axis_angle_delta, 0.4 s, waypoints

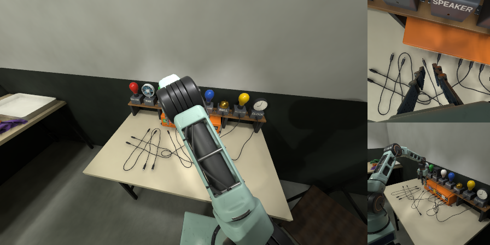R 591 355 945, 15 7 -99, 47 -88 0, 26. Base. Camera 1 151 1513, 72 14 -68, 19 -98 0

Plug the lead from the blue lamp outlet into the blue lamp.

position: -0.2 2.1 -6.8; rotation: 0.10 -0.02 0.99 6.1
base: 0.0 0.0 0.0
